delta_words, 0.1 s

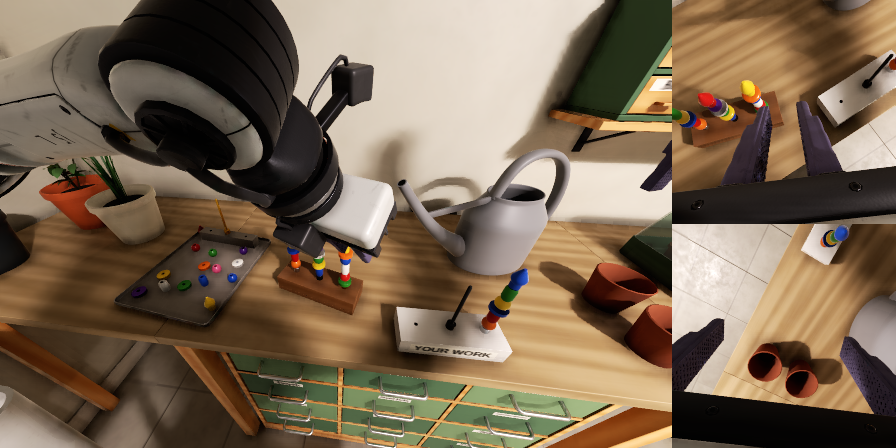R 418 116 192, 0 100 0, -24 0 97, 128. L 27 215 247, 31 81 49, 85 0 -53, 29. Base. Head 6 35. Camera 444, 0 57 82, 100 0 0

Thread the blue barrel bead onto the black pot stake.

R right 0 tipaway 0 L left 58 up 13 away 19 tipnear 1 ccw 5 tipleft 1 B500500500
